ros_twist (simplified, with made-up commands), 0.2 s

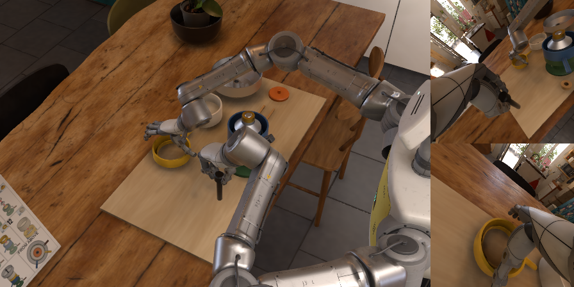R 796 -250 46, 0 0 -100, 97 -26 0, 104, tips 6 -39 115, 25 142 112, 6 142 112, -11 143 108. L 550 32 304, -1 0 -100, -87 50 0, 20, tips 15 -30 134, 26 -66 135, 7 -66 135, -11 -47 60. Base. Camera 314 924 1396, 18 -67 -72, -97 -25 -1

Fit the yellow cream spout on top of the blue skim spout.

right_twist: {linear: {x: -0.001, y: 0.000, z: -0.014}, angular: {x: 0.00, y: 0.00, z: 0.00}}
right_gripper: {position: 0.104}
right_thumb: {thumb_x: 0.000, thumb_y: 0.000, thumb_z: 0.000}
right_index: {index_x: 0.000, index_y: 0.000, index_z: 0.000}
right_middle: {middle_x: 0.000, middle_y: 0.000, middle_z: 0.000}
right_ring: {ring_x: 0.000, ring_y: 0.000, ring_z: 0.000}
left_twist: {linear: {x: 0.000, y: 0.000, z: 0.000}, angular: {x: 0.00, y: 0.00, z: 0.00}}
left_gripper: {position: 0.005}
left_thumb: {thumb_x: 0.000, thumb_y: 0.000, thumb_z: 0.000}
left_index: {index_x: 0.000, index_y: 0.000, index_z: 0.000}
left_middle: {middle_x: 0.000, middle_y: 0.000, middle_z: 0.000}
left_ring: {ring_x: 0.000, ring_y: 0.000, ring_z: 0.000}
cmd_vel: {linear: {x: 0.000, y: 0.000}, angular: {z: 0.00}}
